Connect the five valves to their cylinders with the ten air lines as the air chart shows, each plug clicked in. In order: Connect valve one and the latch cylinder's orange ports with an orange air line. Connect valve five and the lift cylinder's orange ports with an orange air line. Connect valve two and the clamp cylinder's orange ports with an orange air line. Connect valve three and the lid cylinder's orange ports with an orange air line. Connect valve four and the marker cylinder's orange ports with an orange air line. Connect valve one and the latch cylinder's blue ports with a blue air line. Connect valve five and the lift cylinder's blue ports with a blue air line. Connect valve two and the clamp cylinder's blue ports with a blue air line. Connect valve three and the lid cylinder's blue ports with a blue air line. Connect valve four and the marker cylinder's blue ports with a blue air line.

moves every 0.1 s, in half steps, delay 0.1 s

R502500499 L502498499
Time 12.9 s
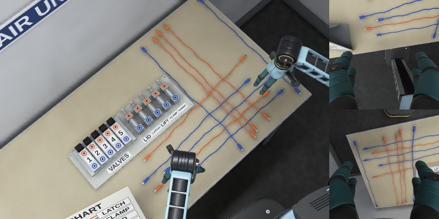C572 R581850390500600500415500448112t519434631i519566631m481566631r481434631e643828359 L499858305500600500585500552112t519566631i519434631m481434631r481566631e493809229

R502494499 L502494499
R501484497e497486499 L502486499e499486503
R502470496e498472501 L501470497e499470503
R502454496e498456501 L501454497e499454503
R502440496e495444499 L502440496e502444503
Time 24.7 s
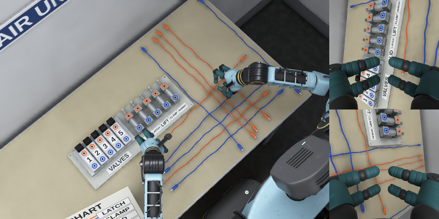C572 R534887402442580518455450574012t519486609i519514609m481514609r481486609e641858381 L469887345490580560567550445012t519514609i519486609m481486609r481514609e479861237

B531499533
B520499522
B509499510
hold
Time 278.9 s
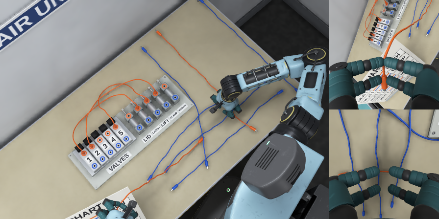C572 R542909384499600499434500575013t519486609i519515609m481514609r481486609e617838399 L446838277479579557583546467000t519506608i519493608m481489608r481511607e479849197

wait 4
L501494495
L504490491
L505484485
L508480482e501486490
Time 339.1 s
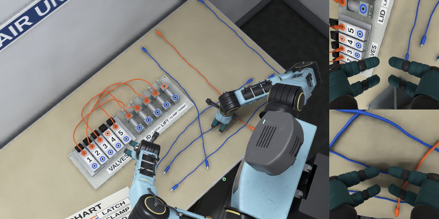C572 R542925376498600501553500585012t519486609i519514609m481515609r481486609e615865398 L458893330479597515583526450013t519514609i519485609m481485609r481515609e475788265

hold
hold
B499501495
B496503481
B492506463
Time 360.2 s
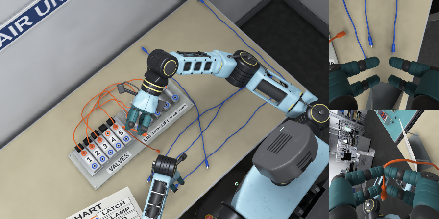C572 R462788323458547422488582556000t519494609i519507609m481511608r481488608e547807381 L485900312501600502566501425013t519514609i519485609m481485609r481515609e470853236

R555502531
R574504541e543524563
R583506544502498499500
R589516550515498494500
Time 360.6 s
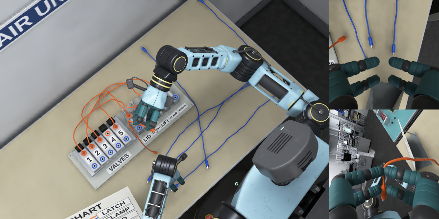C572 R469789327456546423488582556000t519494609i519507609m481511608r481488608e550810387 L485900312501600502566501425013t519514609i519485609m481485609r481515609e470853236

R590530557530496488500
R587546563543496482500
R583560568548494479500
R582570575550494474500
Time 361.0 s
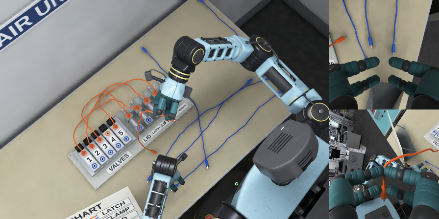C572 R483794337460560431492573568000t519494609i519507609m481511608r481488608e559811396 L485900312501600502566501425013t519514609i519485609m481485609r481515609e470853236

R587578579549496472500
R591580582543498471500
R595582581538502469500
R597584580530504471500
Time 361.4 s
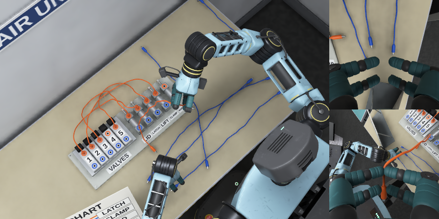C572 R497808350471580448500554584000t519494609i519507609m481511608r481488608e567810401 L485900312501600502566501425013t519514609i519485609m481485609r481515609e470853236

R599584579520506475500e584528542
R599586579513506479500
R597588580509504483500
R595592581505498488500
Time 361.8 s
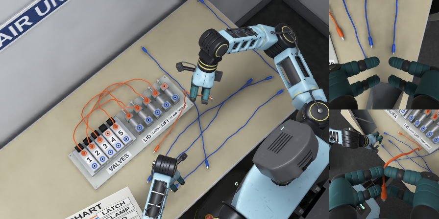C572 R512822363480589458509544589000t519493609i519507609m481511608r481488608e580815408 L485900312501600502566501425013t519514609i519485609m481485609r481515609e470853236

R590596580502494492500
R585600580501488497500
R580604579502482503500
R575606579505476509500
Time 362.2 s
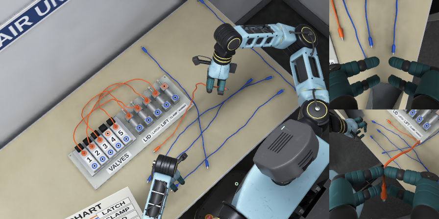C572 R527838377484589458507543590000t519493609i519507609m481511608r481488608e599823412 L485900312501600502566501425013t519514609i519485609m481485609r481515609e470853236

R570608577509470511500
R565610578513466515500
R560612576519464517500
R557612576522464518500
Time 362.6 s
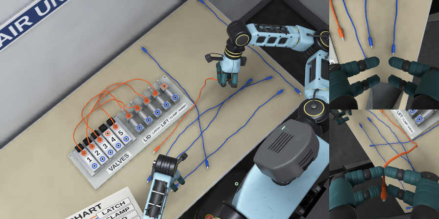C572 R536853388484590459492540591000t519493609i519507609m481511608r481488608e618828410 L485900312501600502566501425013t519514609i519485609m481485609r481515609e470853236

R555610575526464517500
R548600567527466515500
R542584557525470511500
R531562542520478507500
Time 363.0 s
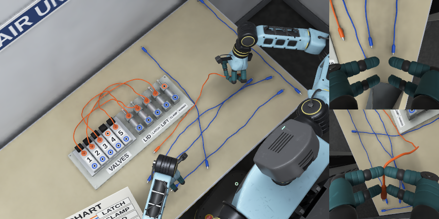C572 R545872401482593467470527591000t519493609i519507609m481511608r481488608e630827406 L485900312501600502566501425013t519514609i519485609m481485609r481515609e470853236

R520540527515486503500
R511522515510492501500
hold
hold
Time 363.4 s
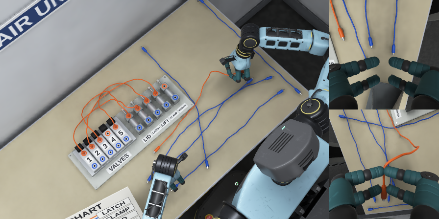C572 R549881407483595474459517590000t519493609i519507609m481511608r481488608e634827405 L485900312501600502566501425013t519514609i519485609m481485609r481515609e470853236

hold
hold
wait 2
R498498497
hold
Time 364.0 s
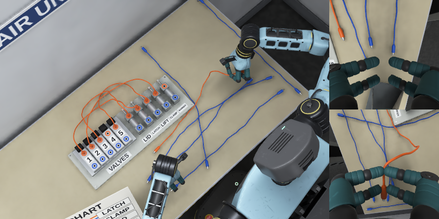C572 R549881407483595474459517590000t519493609i519507609m481511608r481488608e634827405 L485900312501600502566501425013t519514609i519485609m481485609r481515609e470853236

hold
hold
R501498497
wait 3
R501498497
hold
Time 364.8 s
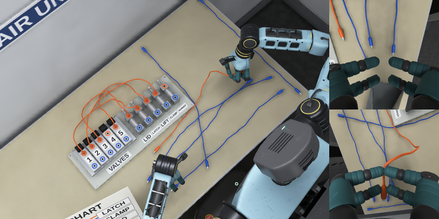C572 R549881407483595474459517590000t519493609i519507609m481511608r481488608e633827405 L485900312501600502566501425013t519514609i519485609m481485609r481515609e470853236

hold
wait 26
L500504507
L496508521499498498500
L491518544499496498500
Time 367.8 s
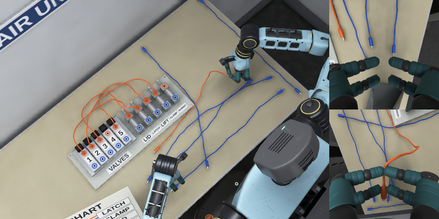C572 R549881407483595474459517590000t519493609i519507609m481511608r481488608e633827405 L485900313501600501566500425013t519514609i519485609m481485609r481515609e470853237

L486530568500494500500
L479548593500492500500
L476560611501492502500
L474572619501492502500
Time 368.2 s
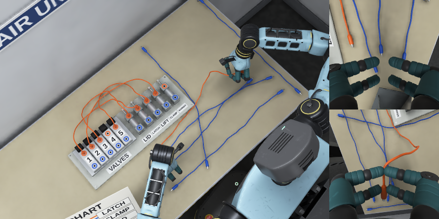C572 R549881407483595474459517590000t519493609i519507609m481511608r481488608e633827405 L483905322502600501569499427013t519514609i519485609m481485609r481515609e471857246

L475578618501492502500
L477576605503492501500
L482566589504492502500
L486550564
